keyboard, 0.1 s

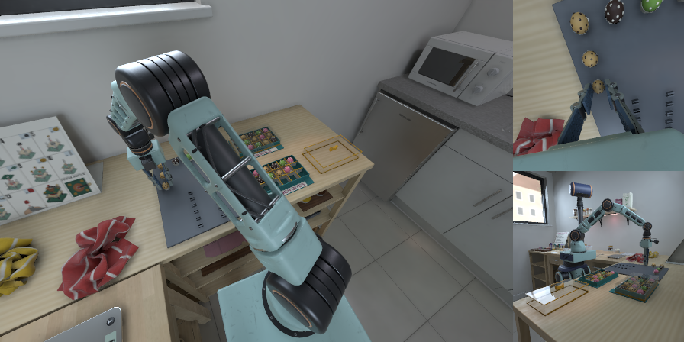R -360 583 450, 0 100 2, 90 -1 44, 28. Base. Camera 626, 0 75 66, 100 0 0

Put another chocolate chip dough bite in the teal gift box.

> r5 x2
